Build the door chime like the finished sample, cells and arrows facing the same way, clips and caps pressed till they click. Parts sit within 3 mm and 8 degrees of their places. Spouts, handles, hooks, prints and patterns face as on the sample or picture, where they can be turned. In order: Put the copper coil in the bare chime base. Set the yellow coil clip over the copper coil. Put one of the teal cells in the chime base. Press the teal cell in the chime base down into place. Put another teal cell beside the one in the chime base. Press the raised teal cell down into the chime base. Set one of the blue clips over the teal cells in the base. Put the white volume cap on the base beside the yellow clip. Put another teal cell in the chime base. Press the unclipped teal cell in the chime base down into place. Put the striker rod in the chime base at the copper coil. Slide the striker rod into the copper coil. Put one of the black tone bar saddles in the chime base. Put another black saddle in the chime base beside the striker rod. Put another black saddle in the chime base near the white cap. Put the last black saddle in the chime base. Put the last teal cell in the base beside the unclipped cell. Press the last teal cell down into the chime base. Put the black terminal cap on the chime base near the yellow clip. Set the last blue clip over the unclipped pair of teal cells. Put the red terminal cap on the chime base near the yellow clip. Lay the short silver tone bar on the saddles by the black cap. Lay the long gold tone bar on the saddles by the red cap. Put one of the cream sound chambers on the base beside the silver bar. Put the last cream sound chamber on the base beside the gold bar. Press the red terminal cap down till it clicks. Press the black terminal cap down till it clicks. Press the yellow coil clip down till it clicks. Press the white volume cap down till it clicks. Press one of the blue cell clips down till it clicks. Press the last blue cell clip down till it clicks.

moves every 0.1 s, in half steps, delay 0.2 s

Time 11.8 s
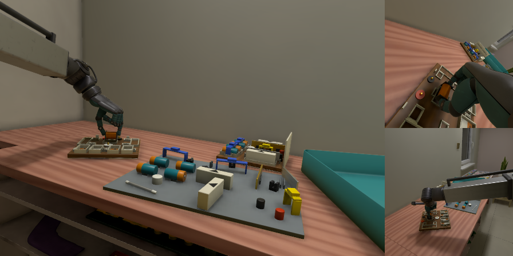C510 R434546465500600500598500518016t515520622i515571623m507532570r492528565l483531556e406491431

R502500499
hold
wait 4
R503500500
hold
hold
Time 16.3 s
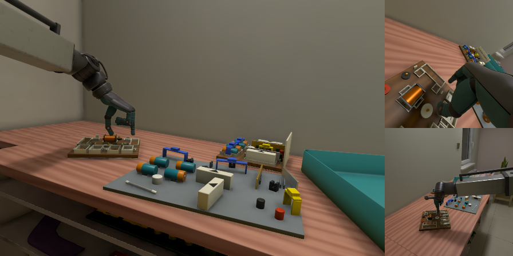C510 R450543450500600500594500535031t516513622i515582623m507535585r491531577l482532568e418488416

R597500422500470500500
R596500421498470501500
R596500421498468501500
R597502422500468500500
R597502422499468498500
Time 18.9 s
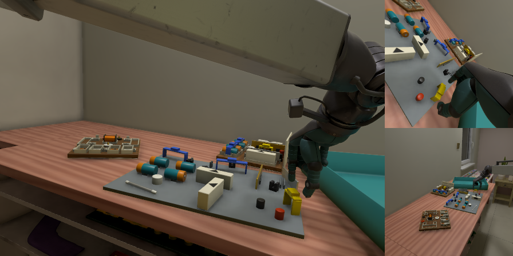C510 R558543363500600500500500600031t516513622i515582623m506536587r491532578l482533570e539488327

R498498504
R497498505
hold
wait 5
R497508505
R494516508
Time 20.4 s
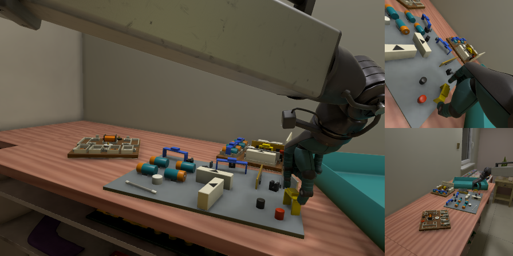C510 R557547365500600500500500600031t516513622i515582623m506536587r491532578l482533570e538491328

R498510501
R498504501500500500500
hold
hold
Rt499502500i500497500
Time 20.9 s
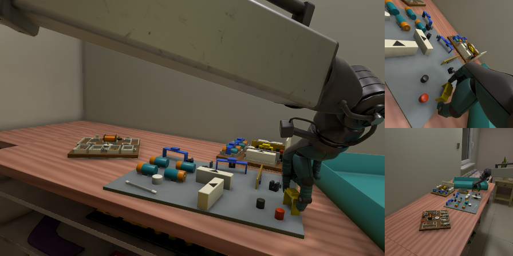C510 R556550365501600500500500600031t516513622i515582623m506536587r491532578l482533570e537494328

Rt499506500i500493500
Rt500509500i500490500
Rt500509500i500496500
Rt500499500
Rt501500499i501493499m500500499r500499499l501500500
Rt501505499i502487499m500498496r500499496l501499497
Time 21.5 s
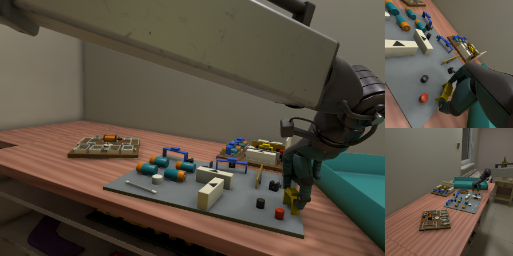C510 R557550365500600500500500600023t515518622i515576623m507536587r491532578l482533570e537494328

Rt501512498i502485498m500498496l502499496
R497496503i501489499m500498496r500499496l502499496
R498490501t501515497i501488498m500498496r500499496l502500496
R497474503m500498496r500499496l501499496
R494454508i501487498m500499496r500499496l501499496
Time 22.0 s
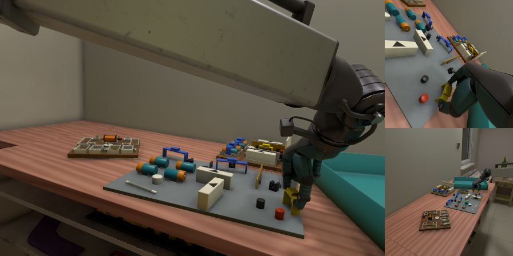C510 R556550365500600500500500600021t515517622i516573623m507534582r491530575l483531566e537494328

R479448518m500499496r500499496l500499496
R456454535500498500500i501486498m500499496r500499496
R433470557500496500500m500499496r500499496l500500498
R415486573500496500500m500499496r500499496l501501498
R401496582500496500500
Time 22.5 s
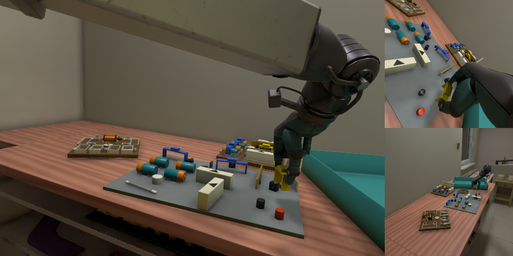C510 R552540368500600500499500600020t515518622i515573623m507532576r492529569l483530560e533485331

R399500581500496500500m500500497r500500497l500501499
R399502581500496500500
R401502582500496500500
R400500583501496502500m500501499r500501497
R400500583501496502500
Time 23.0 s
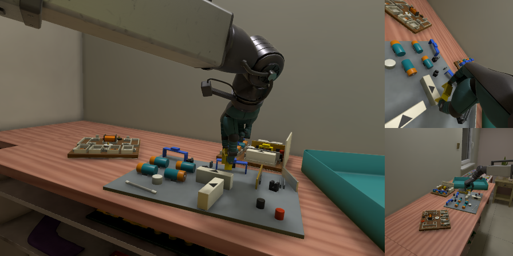C510 R524538391501600500495500600019t515518622i515573623m507531571r492528566l483531557e510483348

R401500582500496500500
R403500580500494500500
R401500582
R401500582501496502500
R400500580501496502500
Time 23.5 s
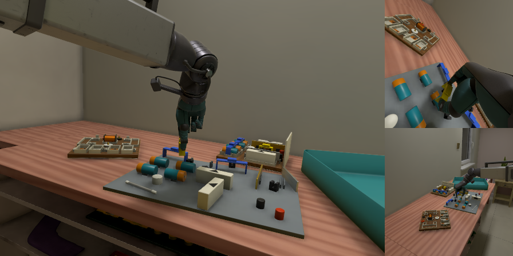C510 R497538413501600499491501600020t515518622i515573623m507532570r492529564l483531556e487483367

R401500582501496502500
R400500583501496502500
R401500582500496500500
R401500582500494500500
R401500582
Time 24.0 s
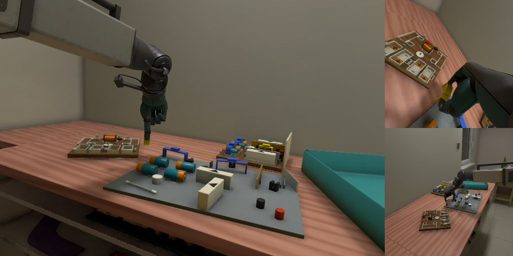C510 R469538435500600499487501599020t515518622i515573623m507532570r492529564l483531556e466483385

R401502582503496500500
R403502580503496500500
R412502573501496502500
R427502560501496502500
R451504542
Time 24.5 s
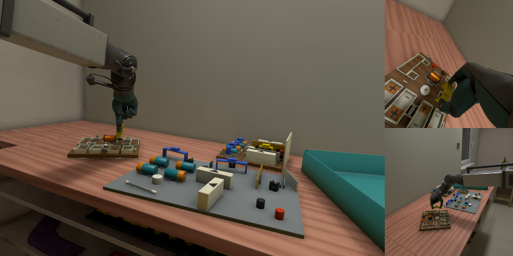C510 R443538456501600499483501599020t515518622i515573623m507532570r492529564l483531556e444484405

R474510522
R491510508
hold
hold
hold
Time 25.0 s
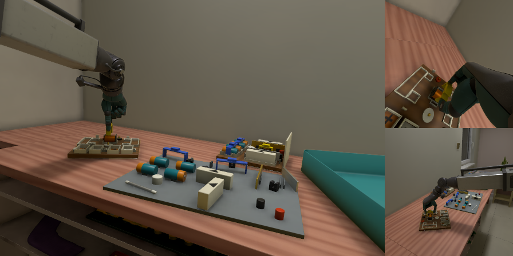C510 R433540464500600500482500598020t515518622i515573623m507532570r492529564l483531556e435485414

R501502502
hold
R503502500
R503502497
hold
hold
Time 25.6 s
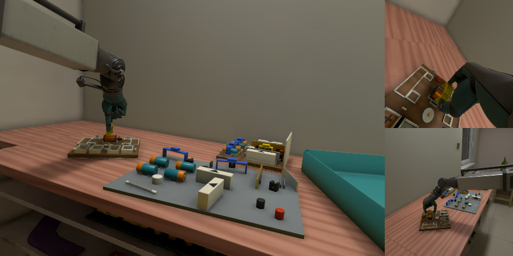C510 R433541464500600500482500598020t515518622i515573623m507532570r492529564l483531556e435486414

R501500502
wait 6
R500498500
hold
hold
hold
R501508502
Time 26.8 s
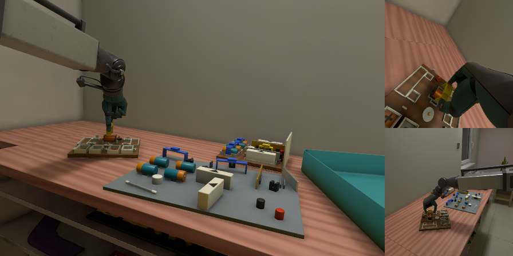C510 R433540463500600500482500598020t515518622i515573623m507532570r492529564l483531556e435486413

R501516504
R502524506
R503528503
R501522502
R500514500
R500510500
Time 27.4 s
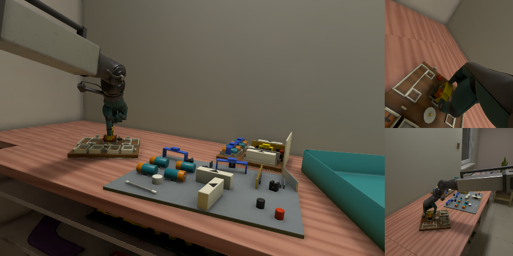C510 R434545464500600500482500598020t515518622i515573623m507532570r492529564l483531556e435490414

R501508502
R501506502
R500502500t500513497
hold
hold
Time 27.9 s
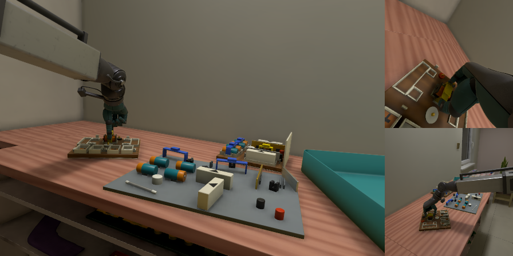C510 R434548464500600500482500598020t515518622i515573623m507532570r492529564l483531556e436492414

Rt500510499i501489499
Rt500503500i500496500r500500499
Rt501500500i500501500r500500499l501500500
Rt501500500r499500500l500500499
R502500499t500499500i500501500r499500500l499500500
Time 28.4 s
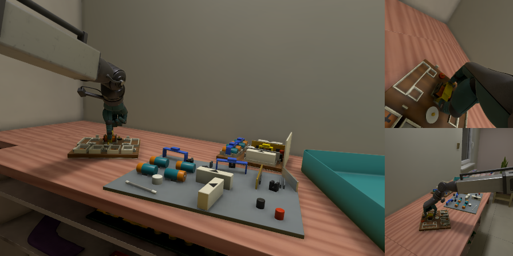C510 R434548464500600500482500598021t514517622i515573623m507532570r492529564l483531556e435492414

Rr500501500l500500501
Rt500497500i500502500r501500500
Rt500494500i500508500m500500504r500500503l501499504
R500494500t500493500i500509500m500500507r500501507l501499506
R500484500t500496500m500502511r499501506l500500506
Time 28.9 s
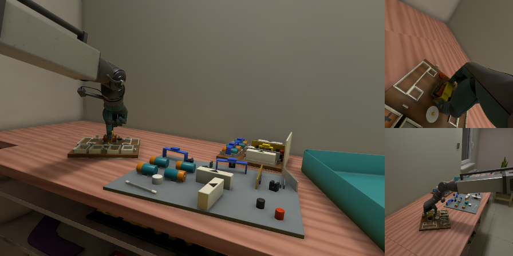C510 R434548464500600500482500598024t515515622i515576623m507532570r492529565l483531556e436492414

R505472496500496500500m500502510l500500504
R514464488500492500500i500501500m499503508r499501503l499502508
R535470470500480500500m499502505r500501503
R553484452500468500500r500501503
R573496435498460501500m500501502r500501503l500501503
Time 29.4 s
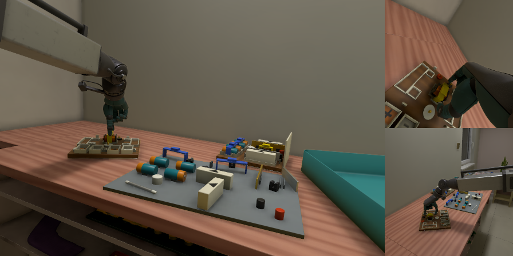C510 R435542463500600500479500598035t515509622i515585623m507534583r491530573l482531564e437487413

R585500424498452501500r500500502
R590500420498450501500
R590500420498448501500l501500501
R590500420497448500500
R591500419497448500500
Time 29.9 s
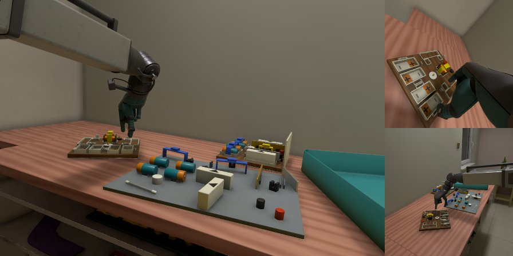C510 R454540445500600501444500583036t515509622i515585623m506536587r491531578l481532570e461485402

R587500420498450501500
R584500426497452500500
R569506439497460500500
R552514456497470500500
R530520474497484500500
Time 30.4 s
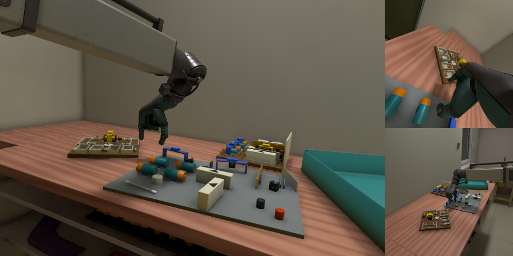C510 R475540426500600501415499553036t515509622i515585623m506536587r492531578l482532570e488486394

R512518490497494500500
R502512499
hold
hold
hold
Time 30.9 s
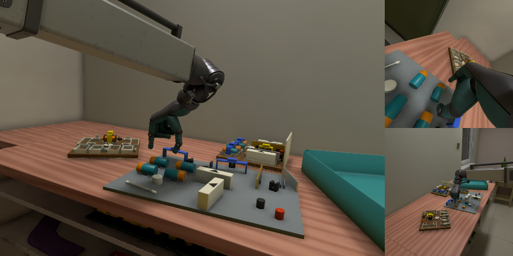C510 R485544417500600500407500536036t515509622i515585623m506536587r492531578l482532570e497489392

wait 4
R497504500500498500500
R494508500
R493512498
R490516498
R493518498500498500500
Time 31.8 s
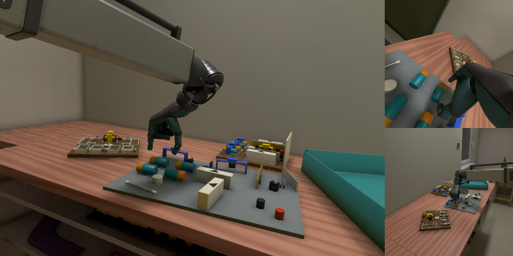C510 R485545417500600500406500535036t515509622i515585623m506536587r492531578l482532570e496490392

R497516500
R498516501
R498516501
R500514500
R500510500
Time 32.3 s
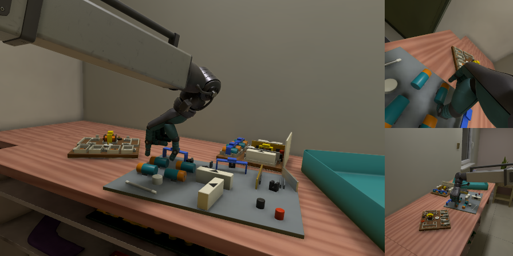C510 R483550417500600500406500534036t515509622i515585623m506536587r492531578l482532570e495494392

hold
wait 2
Rt500503500i500496500
Rt500507500i500493500
Rt500510500i500490500
Rt500509500i500494500
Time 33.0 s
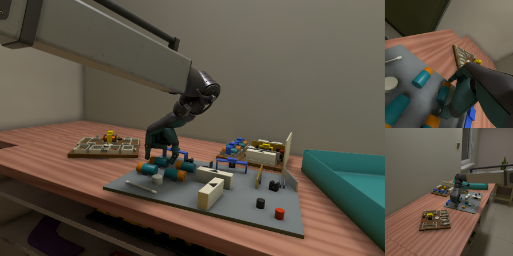C510 R483552416500600500406500534035t515510622i515584623m506536587r492531578l482532570e495496392

Rt500497500i500499500
Rt501500499i501493500m500500499r500500499l500500499
Rt501507498i501486499m500498496r500499496l501499497
Rt501513498i501485499l502499496
R501498502t501514498m500498496r500499496l502500496
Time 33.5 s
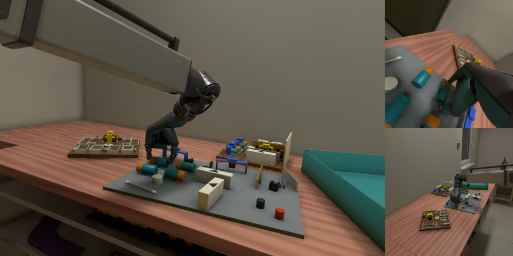C510 R483552416500600500406500534028t515514622i515579623m506536587r492531578l482532570e495495392

R500490503t500517497i501484498m500498496r500499496l502500496
R495478504500502500500t501518497i502482498m500498496r500499496l501499496
R490462506500508500500t501517497m501499496r500499496l501499496
R473462515500520500500m501499496r500499496l501499496
R448474531500540500500m500499496r500499496
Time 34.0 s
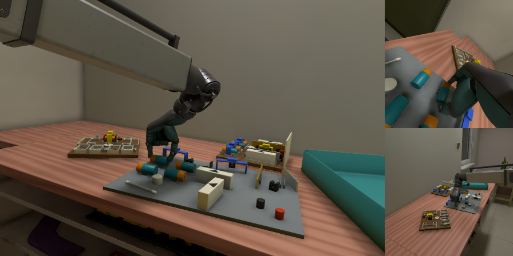C510 R483550417500600500406500534024t515515622i515575623m506533581r492530573l483531564e495494392

R426488545499558498500t501515497i501484497m500499496r500499496l500500498
R408496555500570500500t501514498i500485498m500499496r500499496
R399500560502578499500t501513498i500486498m500500497r500500496l500501499
R396502563502580499500t502517497i502484498l500501499
R406502557502572499500i502483498m500501498
